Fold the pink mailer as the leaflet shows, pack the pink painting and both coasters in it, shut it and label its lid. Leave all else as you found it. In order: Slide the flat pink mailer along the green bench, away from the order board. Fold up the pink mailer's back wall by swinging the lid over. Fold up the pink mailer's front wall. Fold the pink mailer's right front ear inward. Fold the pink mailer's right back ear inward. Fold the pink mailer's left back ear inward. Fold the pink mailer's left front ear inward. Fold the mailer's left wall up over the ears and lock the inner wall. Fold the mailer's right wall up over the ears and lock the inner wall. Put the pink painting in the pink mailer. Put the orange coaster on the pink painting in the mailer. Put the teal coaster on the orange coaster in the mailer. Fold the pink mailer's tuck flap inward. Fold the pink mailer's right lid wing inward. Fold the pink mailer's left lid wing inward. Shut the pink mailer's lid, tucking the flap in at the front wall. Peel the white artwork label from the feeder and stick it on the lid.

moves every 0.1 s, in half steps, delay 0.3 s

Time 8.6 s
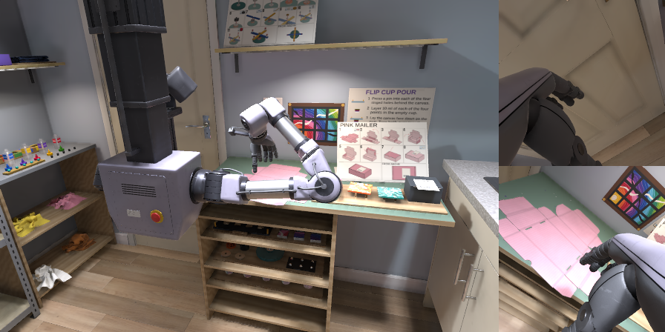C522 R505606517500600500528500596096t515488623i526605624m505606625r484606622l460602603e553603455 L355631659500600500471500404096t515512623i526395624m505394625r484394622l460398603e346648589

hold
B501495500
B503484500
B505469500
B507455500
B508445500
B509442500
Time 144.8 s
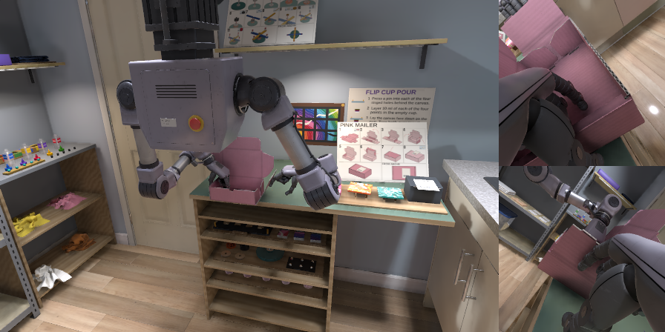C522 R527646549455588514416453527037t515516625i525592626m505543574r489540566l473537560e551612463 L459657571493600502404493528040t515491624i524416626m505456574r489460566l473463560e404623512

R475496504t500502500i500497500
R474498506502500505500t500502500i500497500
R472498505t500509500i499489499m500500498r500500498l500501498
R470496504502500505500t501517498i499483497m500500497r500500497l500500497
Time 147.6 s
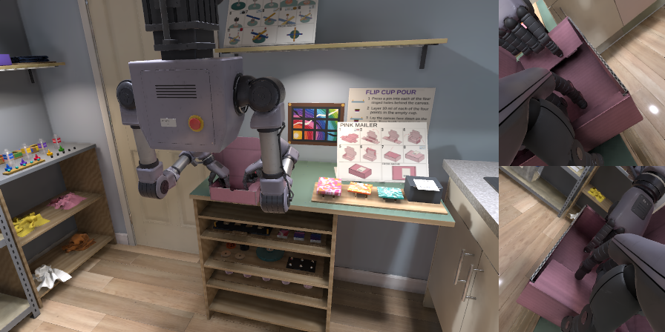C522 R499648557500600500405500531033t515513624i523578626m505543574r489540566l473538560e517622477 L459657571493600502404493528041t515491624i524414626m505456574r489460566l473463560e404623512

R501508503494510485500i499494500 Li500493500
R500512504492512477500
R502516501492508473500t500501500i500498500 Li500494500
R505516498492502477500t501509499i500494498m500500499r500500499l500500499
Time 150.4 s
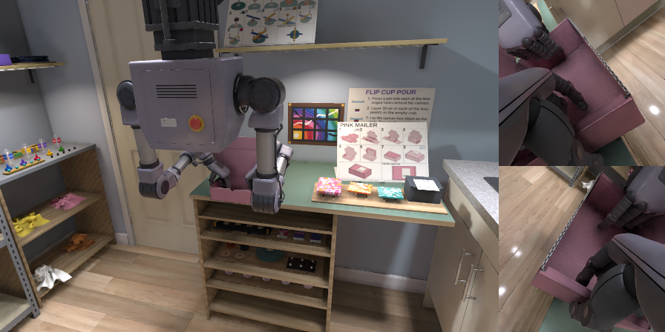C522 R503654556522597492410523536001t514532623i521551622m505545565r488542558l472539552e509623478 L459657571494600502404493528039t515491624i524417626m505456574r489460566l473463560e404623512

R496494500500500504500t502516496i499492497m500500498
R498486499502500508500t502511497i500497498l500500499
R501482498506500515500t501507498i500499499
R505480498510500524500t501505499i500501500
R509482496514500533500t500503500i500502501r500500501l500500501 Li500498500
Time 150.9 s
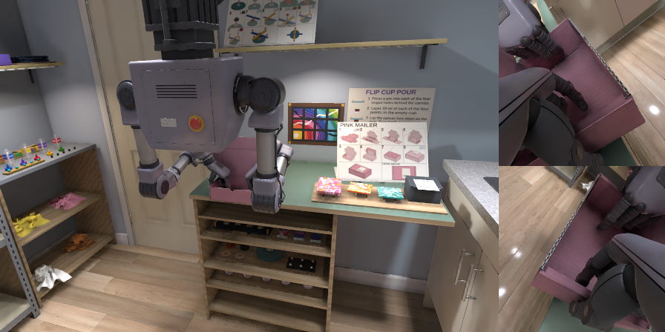C522 R503653556520598491410522537001t514532623i521552624m505546564r488543556l472540551e509623478 L459657571494600502404493528039t515491624i524417626m505456574r489460566l473463560e404623512

R510486494514500537500t500502500i500502501m500499502r500499502l500499502
R507492495511500531500i500499501m500499503r500499503l500499503
R504498497t501501500i500498500m500499504r500499503l500499503
Rm500499504r500499504l500499503 Li500498501
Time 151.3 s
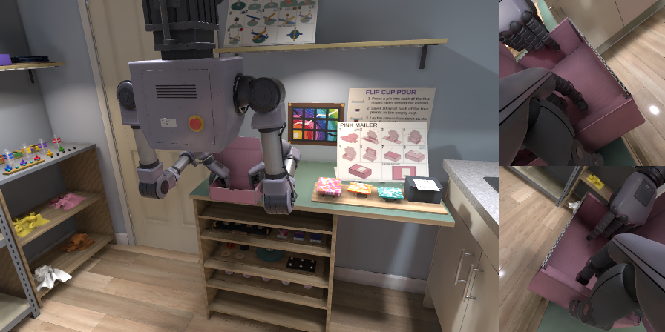C522 R503650555502600500407502537003t514533624i521556625m505545563r488543556l472540551e519622475 L459657571494600502404493528039t515491624i524417625m505456574r489460566l473463560e404623512

R500500500500500500500m500499504
R501500498m500500503r500499503l500499502
Ri500499500m500500503r500499502l500499502
Rr500499502
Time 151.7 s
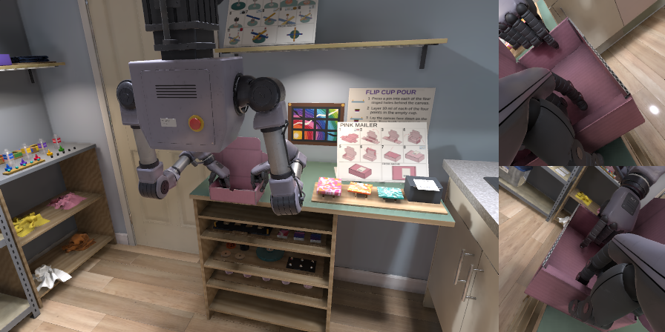C522 R504649555492600503408491537002t515533624i521555625m505544568r488541561l473539555e525621472 L459657571494600502404493528039t515491624i524417626m505456574r489460566l473463560e404623512

Rl500500501
R499502497m500500501r500500501l500500501 Li500497500
Rt501500500
Rm500500501r500500501
Ri500499500
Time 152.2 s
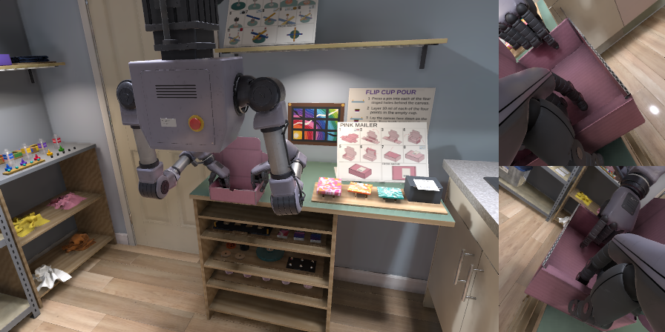C522 R504649555492600503408491537002t515533624i521556626m505544572r489540564l473538557e526621472 L459657571494600502404493528039t515491624i524417626m505456574r489460566l473463560e404623512

hold
R501500498501500503500t500501500i500498499l500500501
R503502495504500514500t500506498i499493497l500501500
R507504495511500526500t501513496i499488495m500500497r500500497l500500498
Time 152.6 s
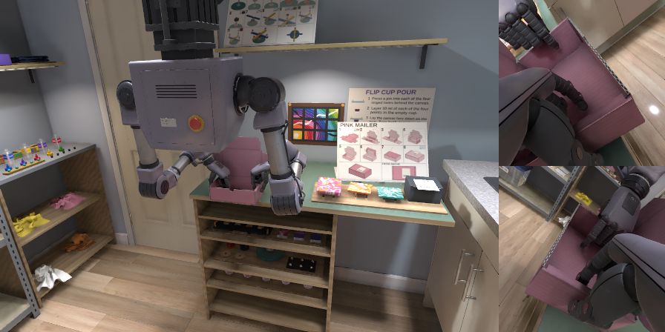C522 R504649555492600503408491537002t515533624i521556626m505544573r489540565l473538558e525621472 L459657571493600502404493528039t515491624i524417625m505456574r489460566l473463560e404623512

R510506494514500533500t502517495i499484493
R512506495514500533500t502515495m500500497r500500497l500500498
R509510496508500523500t502513496i499483492m500500497r500500497l500500498
R506512497505500512500i499483492m500500497l500500498
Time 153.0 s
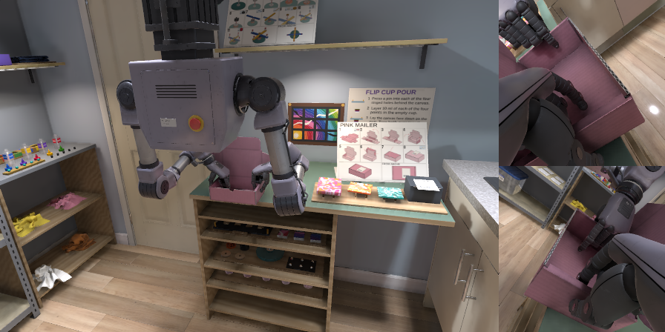C522 R504649555482598507409481537000t515534623i521554625m505544572r489540564l473538558e528621469 L459657571493600502404493528039t515491624i524416625m505456574r489460566l473463560e404623512

R505518496t502510497m500500497r500501497l500500498
R504524497m500500497r500501497l500501498 Li500498501
R502530496
R501534498t501510497m500500497r500501498l500501498
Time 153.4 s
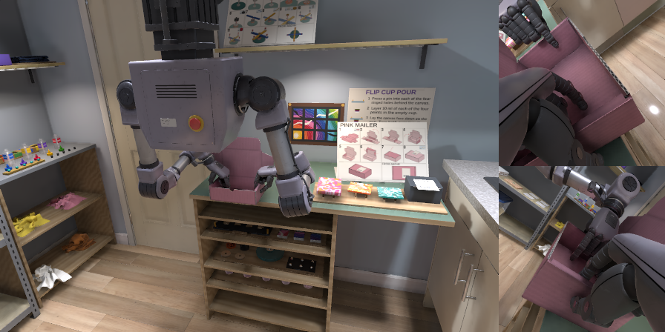C522 R505650555465593514414462535000t515538623i521557626m505544568r489540560l473538555e532619466 L459657571493600502404493528039t515491624i524416625m505456574r489460566l473463560e404623512

R499534497
hold
Rt501507498m500501499r500501499l500501499 Li500496500
Li500495500
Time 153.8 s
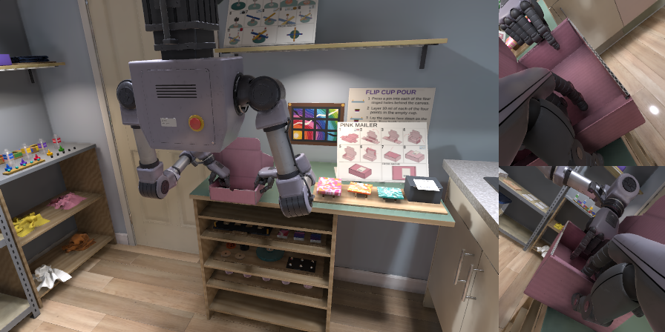C522 R505651555464592515414461534000t516542621i522560626m505544564r488541557l473539553e532619465 L459657571494600502404493528039t515491624i524418626m505456574r489460566l473463560e404622512

L495512497
R496526498t501505499i498479493 L498494499
R496524498t501504499i499480493 L499470502502502505500
R498520499497500494500 L497440505501504503500i500498500
R497518501t501503499i499481493 L487422507500502500500i500502500
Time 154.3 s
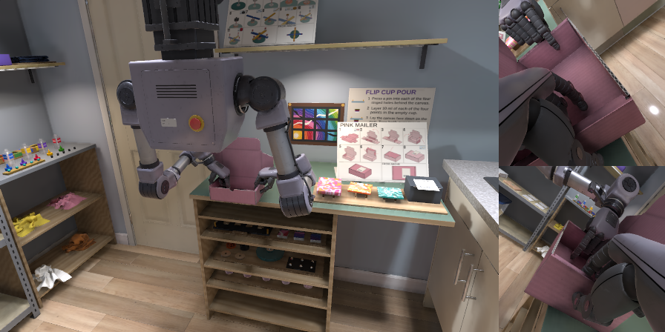C522 R506651555464592515415461534000t516543621i522560626m505545562r488543555l472540551e532619465 L459657571493600502404493528039t515491624i524417626m505456574r489460566l473463560e404623512

R497516501 L473418508499498497500i500503500
R498512499498498495500 L458426511498494492500
R498510499 L435444519495488484500
R500508500t501504499 L419458524495484477500
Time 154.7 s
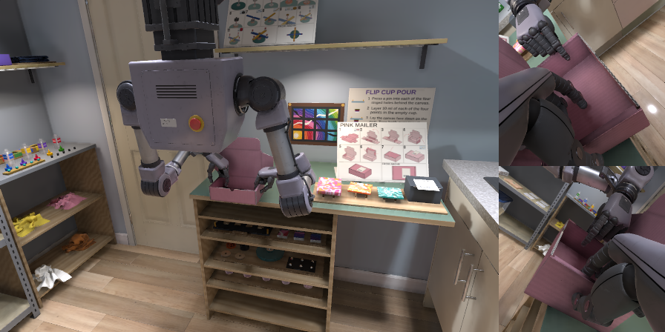C522 R505651555465593514414463535000t515542621i522560626m505545562r488543555l472540551e532620466 L458644572493600503405492529041t515491624i524414626m505456574r489460566l473463560e405622516

R501508503497500496500 L413462518493482471500
R504510505i499484495 L417462510493482471500
R506510510499502497500 L431454492494484474500
R509510516499504497500 L447446469496488475500
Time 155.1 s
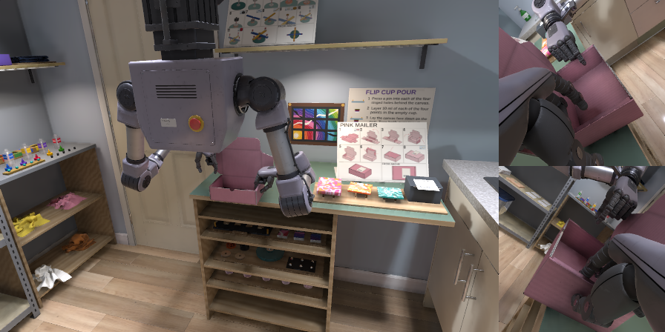C522 R505650555467593513413464534000t515540622i521559626m505545562r488543555l472540551e532620466 L444632576506600500402506521040t515491624i524416626m505456574r489460566l473463560e383619525

R514510521499506497500 L459438450496492473500
R513510526501508498500 L466436445497494476500
R516512529501508498500 L480456462497496485500
R517512532498508499500 L492484485
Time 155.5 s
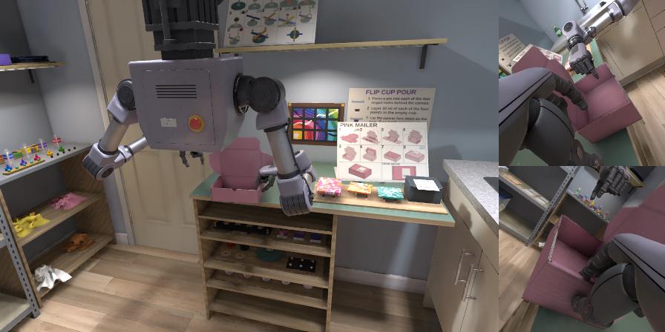C522 R507650558468594513414465536000t514539622i521557626m505545562r488543555l472540551e533619468 L432621572525597498404525510040t515491624i524416626m505456574r489460566l473463560e351603522

R521510532499508497500 L501500498499498497500
R519510528499508497500t504507498i499487495
R514510528499508497500 L498502499
R515510526498508499500
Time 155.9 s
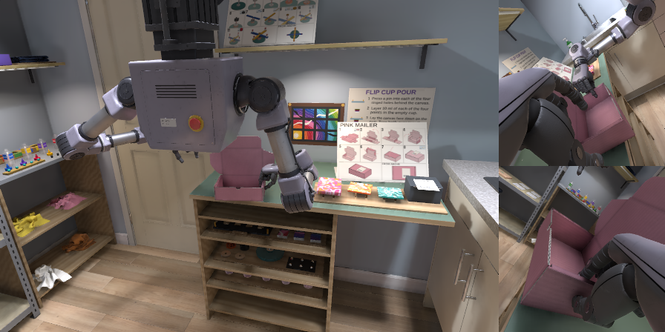C522 R511650564468594515416465541000t513539622i521557626m505545562r488543555l472540551e534619472 L429613566534594497406534508040t515491624i524416626m505456574r489460566l473463560e331582520

R513510523500508500500
R510512519501506498500
R507510513499504497500
R504510509
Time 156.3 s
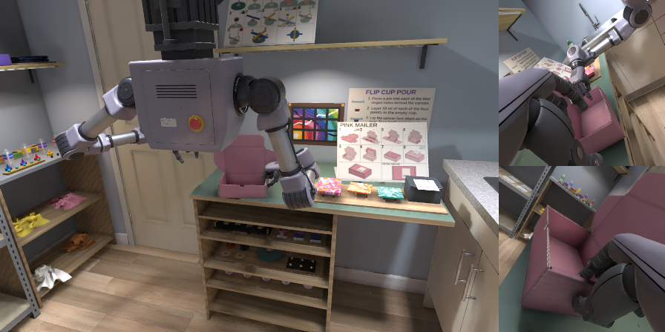C522 R514650570469594516418465546000t513539622i521557626m505545562r488543555l472540551e536619477 L428614566534594497406534507040t515491624i524416626m505456574r489460566l473463560e331581520

hold
hold
hold
hold
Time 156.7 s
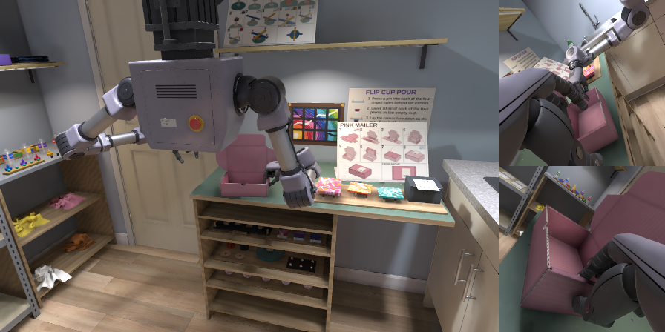C522 R516650572470594517419465547000t513539622i521557626m505545562r488543555l472540551e536619479 L428614566534594497406534507040t515491624i524416626m505456574r489460566l473463560e331581520

hold
L502500501
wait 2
Rt506507498
hold
Rt504506498i499490496
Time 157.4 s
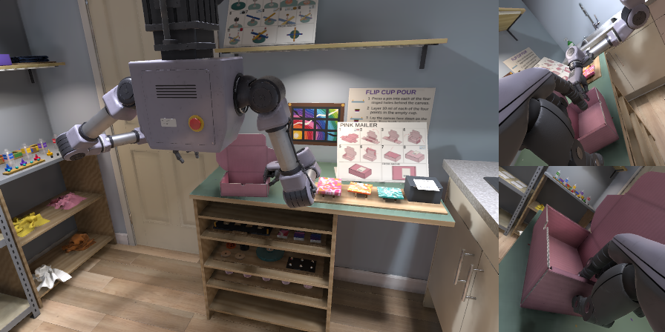C522 R516650572470594517419465547000t513539622i521557626m505545562r488543555l472540551e536619479 L429614566534594497406534508040t515491624i524416626m505456574r489460566l473463560e332582520

R498508499497500496500t501502500i499496499
R498504499495500493500t499500500i500501500
R497498501494500490500t500499500
R496488503494498490500t501499500
R495470502492496485500t501498500i500500499
R496452503490492481500t501497500i500502500
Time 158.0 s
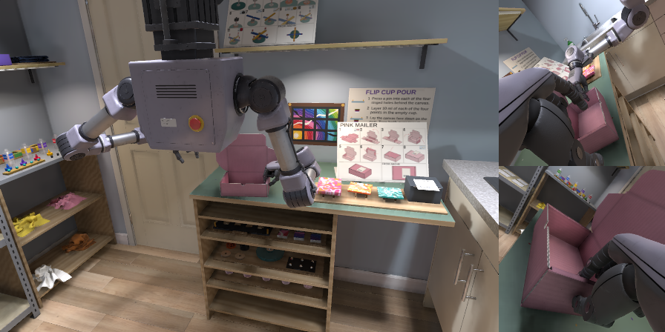C522 R516650572472595516418468548000t513539622i521558626m505545562r488543555l472540551e536619479 L429614566534594497406534507040t515491624i524416626m505456574r489460566l473463560e332582520

R502440501487490477500t501492501i501508500m500499503r500499503l500499502
R510438499487488474500t501486502i501511500m500499507r500498506l500499504
R534444489487484477500t501485502i501511500m500499508r500497506l500499504
R555454482490484481500t501486501i501510500m500500506r500499506l500499505
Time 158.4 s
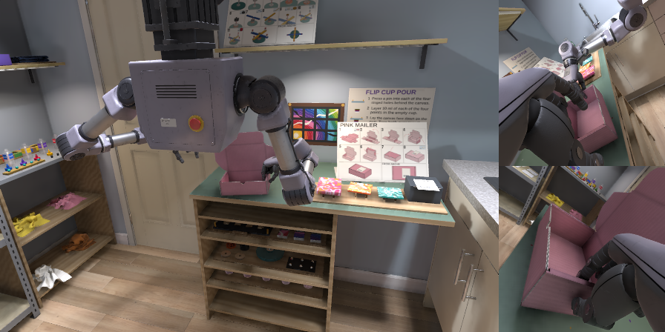C522 R515645572482598510414480547001t513536622i522559626m505545562r488543555l472540551e536618483 L429614566534594497406534507040t515491624i524416626m505456574r489460566l473463560e332582520

R547472485495490488500t501487501i501510500m500500505r500500505l500499504
R517492493497496496500t500487500i501510500l500499503
Ri501508500
Rt500496500l500500501
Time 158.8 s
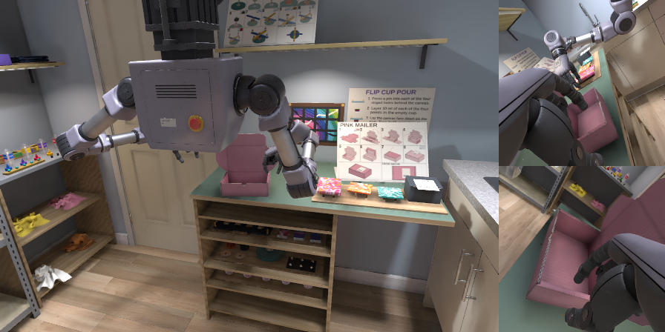C522 R523633570498600501408498539023t515520624i523573626m505543571r489540562l473539556e542615491 L429614566534594497406534507040t515491624i524416626m505456574r489460566l473463560e332582520

Rt501500500
Rt500501500
Rt500501500
R499500502
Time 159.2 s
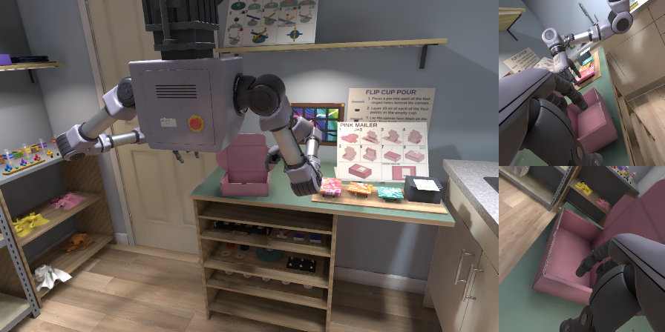C522 R525632569500600500407500537040t515508624i524583626m505543574r489540566l473538559e544614492 L429614566534594497406534507040t515491624i524416626m505456574r489460566l473463560e332582520

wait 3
Ri500501500m500500501
Rt500496501i501506501m500501510
Rt500488501i501510501m500512533
Rt500483499i502517499m500534546
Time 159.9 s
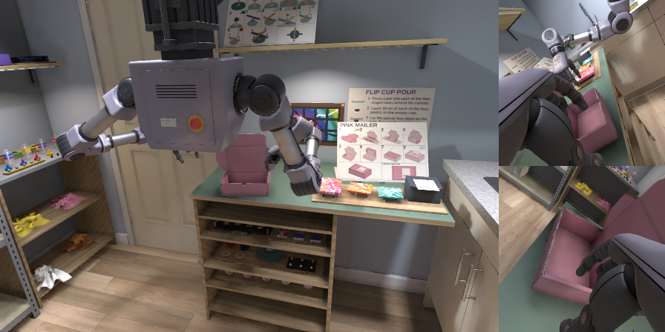C522 R525632569500600500407500537040t515509625i524584626m505543574r489540566l473538559e544614492 L429614566534594497406534507040t515491624i524416626m505456574r489460566l473463560e332582520

Rt500484498i502515498m500554537
Rm500548517
Ri500503499m500529503
Ri500502499m500513499
